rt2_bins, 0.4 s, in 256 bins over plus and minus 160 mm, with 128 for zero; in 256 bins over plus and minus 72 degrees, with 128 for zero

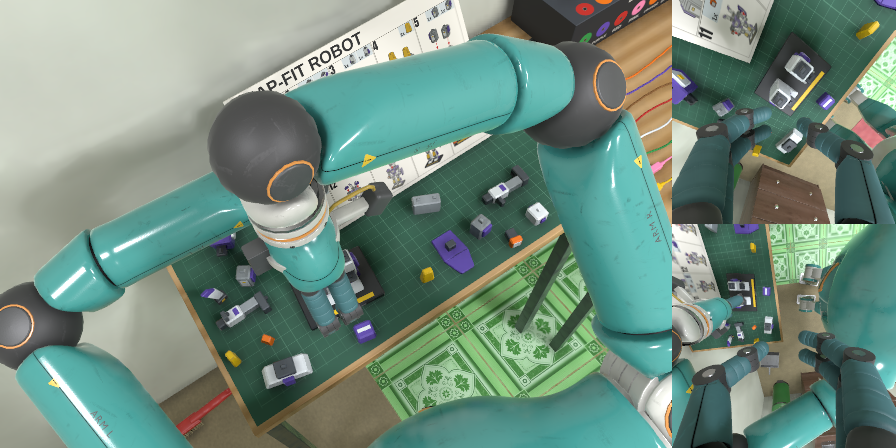R 287 64 372, -3 0 -100, -99 -15 3, 32, tips 0 -26 146, 12 24 146, -12 24 147. L 430 70 146, 0 1 -100, -79 -61 -1, 27, tips 0 23 145, 12 -22 147, -12 -21 146. Base. Camera 64 62 898, 48 -6 -88, -34 -93 -12

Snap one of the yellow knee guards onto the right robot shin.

0 125 128 132 128 128 128 189 128 128 128 128 128 128 128 128 128 120 76 127 127 127 68 200 128 128 128 128 128 128 128 128 128 128 128 128
